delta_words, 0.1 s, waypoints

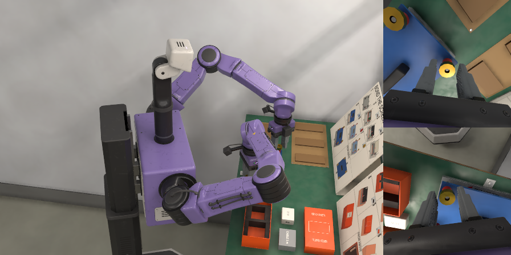R 214 1246 1392, 0 100 0, -28 0 96, 38. L 352 1246 1577, 1 100 0, 89 0 46, 38. Base. Camera 1325, 0 59 81, 100 0 0

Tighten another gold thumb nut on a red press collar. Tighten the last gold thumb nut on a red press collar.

R down 1 cw 1 close 38 L away 1 tipaway 0 close 38 B500500500
